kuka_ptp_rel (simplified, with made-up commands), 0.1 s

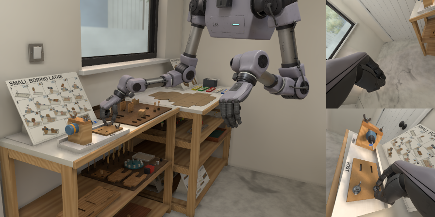R joints 0 10 85 7 -48 7, 483 -349 46, 2 1 -100, 99 -11 2, 6, tips 15 31 124, 22 61 126, 5 43 74, -11 40 66, -27 38 59. L joints -20 10 135 0 -80 0, 345 322 213, -3 16 -99, -100 5 4, 0, tips 14 -41 123, 21 -51 125, 5 -50 125, -11 -51 122, -29 -52 109. Torso joints 787. Base. Camera 1063 962 493, -55 -80 -25, -83 56 4

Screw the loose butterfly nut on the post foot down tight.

R: PTP_REL {A1 0.07, A2 -0.11, A3 -0.07, A4 -0.25, A5 -0.05, A6 0.43}
R: GRIP(4.9)
L: PTP_REL {A1 0.00, A2 0.13, A3 0.01, A4 0.06, A5 0.00, A6 0.08}
L: GRIP(0.3)
